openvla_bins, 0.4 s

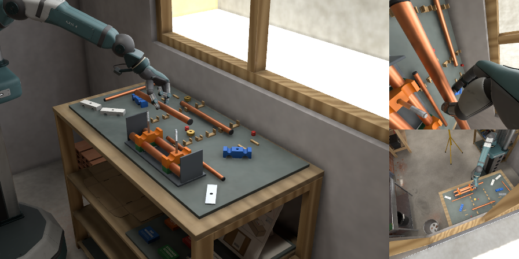R -110 -83 1589, 20 98 -8, 80 -12 58, 8, tips 15 29 124, 17 60 125, 6 45 63. Base. Camera 853, -1 -88 -47

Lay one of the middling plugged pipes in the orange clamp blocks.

116 147 70 116 120 146 0 128 128 128 128 128 128 128 128 128 128 128 128
